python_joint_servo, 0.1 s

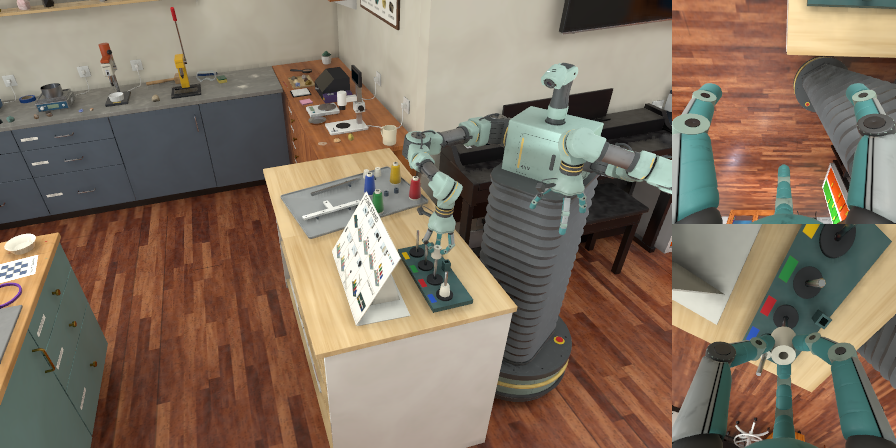R joints 95 24 -98 88 -122 104 61, 548 -117 172, 3 -6 -100, -87 49 -6, 25, tips 0 -21 146, 17 10 146, -18 10 146. L joints 117 45 -87 113 -109 128 -64, 404 206 377, 0 0 -100, 0 -100 0, 142, tips 0 82 147, 71 -41 147, -71 -41 147. Torso joints 440. Base. Camera 1721 605 1232, -57 -59 -57, -70 72 -5
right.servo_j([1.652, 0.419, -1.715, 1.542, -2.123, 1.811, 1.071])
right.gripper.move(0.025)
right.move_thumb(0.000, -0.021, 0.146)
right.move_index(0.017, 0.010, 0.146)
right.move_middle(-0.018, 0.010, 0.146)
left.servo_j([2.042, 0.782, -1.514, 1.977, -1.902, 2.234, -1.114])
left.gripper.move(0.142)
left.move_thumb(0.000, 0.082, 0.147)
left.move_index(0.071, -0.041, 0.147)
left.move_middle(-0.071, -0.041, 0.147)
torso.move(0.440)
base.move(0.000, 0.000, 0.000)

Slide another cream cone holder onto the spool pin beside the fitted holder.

right.servo_j([1.638, 0.420, -1.717, 1.544, -2.131, 1.801, 1.079])
right.gripper.move(0.010)
right.move_thumb(0.000, -0.016, 0.144)
right.move_index(0.010, 0.005, 0.144)
right.move_middle(-0.011, 0.007, 0.143)
